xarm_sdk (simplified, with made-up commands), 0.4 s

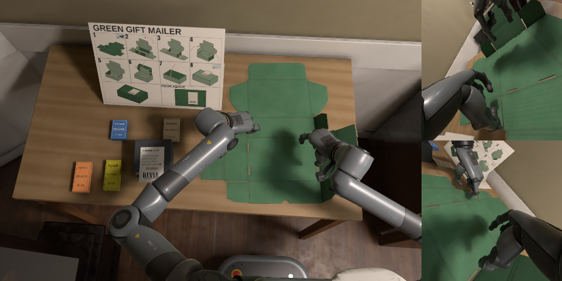R 510 -83 90, 2 2 -100, 91 42 2, 44, tips 17 5 124, 27 87 125, 6 44 75, -13 40 67. L 586 136 43, 12 2 -99, -38 92 -3, 20, tips 17 -21 107, 26 -71 109, 6 -44 75, -13 -40 67. Base. Camera 124 204 1213, 35 2 -94, 3 -100 -2
right.set_servo_cartesian([510.1, -83.2, 89.6, 178.7, -0.5, 114.6])
right.set_gripper_position(389)
right.move_thumb(16.8, 4.8, 123.8)
right.move_index(27.2, 86.7, 125.3)
right.move_middle(5.6, 43.8, 74.6)
right.move_ring(-13.1, 40.3, 66.8)
left.set_servo_cartesian([585.6, 136.4, 43.3, -178.5, 7.1, -157.3])
left.set_gripper_position(179)
left.move_thumb(16.9, -20.8, 107.4)
left.move_index(26.2, -71.2, 108.6)
left.move_middle(5.6, -43.7, 74.8)
left.move_ring(-13.1, -40.3, 66.7)
base.move(0.0, 0.0, 0.0)

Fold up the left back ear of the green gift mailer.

right.set_servo_cartesian([510.4, -74.4, 16.3, 178.6, -0.2, 105.7])
right.set_gripper_position(404)
right.move_thumb(16.9, 3.7, 123.5)
right.move_index(27.8, 88.2, 125.2)
right.move_middle(5.6, 43.8, 74.1)
right.move_ring(-13.1, 40.4, 67.2)
left.set_servo_cartesian([616.6, 168.3, 15.6, -179.9, 9.4, -177.6])
left.set_gripper_position(186)
left.move_thumb(17.4, -20.2, 107.2)
left.move_index(26.2, -71.9, 108.7)
left.move_middle(5.6, -43.7, 74.3)
left.move_ring(-13.1, -40.3, 67.2)
